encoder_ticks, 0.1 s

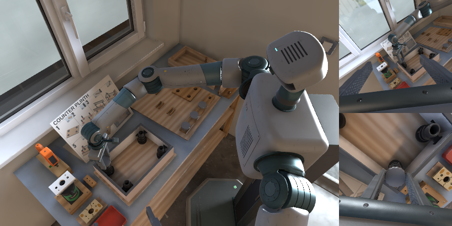R joints 77 11 -96 61 -97 77 -122, 718 -51 129, 0 0 -100, 12 99 0, 54. L joints 26 58 17 122 -69 81 -31, 506 322 546, 44 -80 -41, -90 -38 -21, 128. Torso joints 835. Base. Camera 383 482 1205, 2 -62 -78, -100 -4 0
2925,2171,960,2739,940,2922,660,54,2349,2710,2236,3435,1263,2969,1697,128,835,0,0,2048

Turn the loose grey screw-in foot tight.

2924,2170,962,2736,939,2924,732,49,2348,2710,2237,3435,1264,2969,1697,128,835,0,0,2048
